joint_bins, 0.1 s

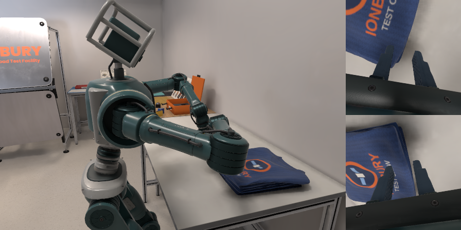R joints 84 49 -94 122 -114 73 164, 436 -143 125, 31 13 -94, -95 -2 -31, 33. L joints 98 20 -109 111 -110 68 9, 437 8 125, 33 -10 -94, -94 -5 -33, 33. Torso joints 422. Base. Camera 42 -878 581, 21 94 -28, 98 -22 -1

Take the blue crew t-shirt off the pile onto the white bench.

129 129 129 128 129 129 128 169 129 129 129 129 129 129 128 168 128 128 128 128
